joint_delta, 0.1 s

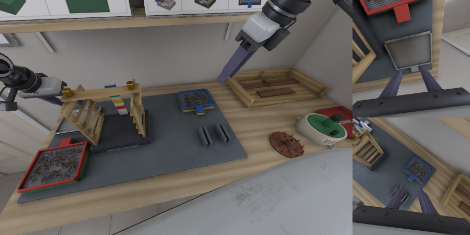R joints 105 71 -71 117 -79 100 28, 422 -300 248, 32 12 -94, 36 -93 0, 46. L joints 112 40 -123 78 -79 52 22, 656 272 96, 42 -9 -90, 22 98 0, 62. Torso joints 367. Base. Camera 143 -26 452, 61 -22 -76, -33 -94 0

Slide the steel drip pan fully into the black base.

R500501500501501499500500 L454441517397508509509500 B500500500
